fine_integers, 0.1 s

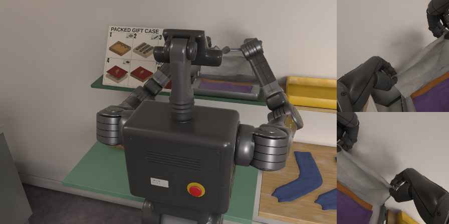R 712 -103 1259, 57 0 -82, 82 10 56, 0, tips 15 45 121, 21 57 125, 4 56 124, -13 53 122, -28 55 109. L 712 88 1259, 57 0 -82, -82 10 -57, 0, tips 16 -42 122, 21 -56 124, 4 -56 124, -13 -52 121, -28 -55 109. Base. Camera -705 -211 1788, 82 29 -50, 31 -95 -5
71190,-10294,125866,17696,19628,5498,0,1489,4462,12137,2073,5720,12465,391,5585,12405,-1269,5286,12160,-2796,5510,10902,71193,8766,125936,-17653,19592,-5471,0,1643,-4158,12224,2103,-5606,12439,369,-5578,12401,-1257,-5231,12130,-2803,-5489,10922,0,0,0

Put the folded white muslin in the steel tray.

72815,-10154,125423,17728,19686,5387,0,1704,5262,11829,2019,4917,12168,409,5347,12291,-1270,5365,12161,-2788,5506,10903,72953,8851,125493,-17717,19648,-5447,0,1719,-5158,11815,2059,-4982,12214,386,-5347,12301,-1257,-5294,12131,-2795,-5485,10923,-3,21,0
